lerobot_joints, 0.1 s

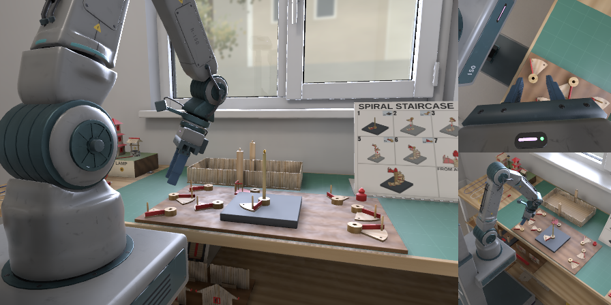R joints 7 16 -7 131 23 54 26, 361 -1 99, -23 36 -91, 84 54 0, 46. Torso joints 410. Base. Camera -253 -333 272, 94 29 -17, 29 -96 -1
{"j1.pos": 6.8, "j2.pos": 15.9, "j3.pos": -6.6, "j4.pos": 131.3, "j5.pos": 23.5, "j6.pos": 54.1, "j7.pos": 26.1, "grip.pos": 42, "t1.pos": 409.7, "forward.pos": 0.0, "left.pos": 0.0, "turn_left.pos": 0.0}

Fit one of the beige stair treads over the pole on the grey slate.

{"j1.pos": 8.0, "j2.pos": 20.2, "j3.pos": -6.1, "j4.pos": 133.6, "j5.pos": 26.0, "j6.pos": 48.2, "j7.pos": 22.3, "grip.pos": 42, "t1.pos": 409.7, "forward.pos": 0.0, "left.pos": 0.0, "turn_left.pos": 0.0}
